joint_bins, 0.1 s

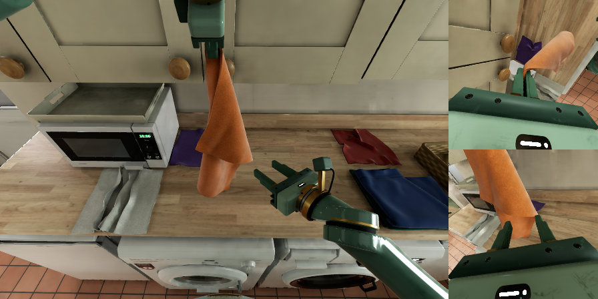R joints 0 37 -31 141 19 -55 44, 394 -110 1226, 82 49 -30, 51 -86 -1, 49. L joints 115 15 -82 92 120 -117 25, 490 24 1480, 57 0 -82, -82 0 -57, 3. Torso joints 566. Base. Head 0 46. Camera 97 0 1605, 70 0 -72, 0 -100 0

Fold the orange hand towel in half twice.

128 128 128 128 128 128 128 113 128 128 128 128 128 128 128 0 128 128 128 128 128 128
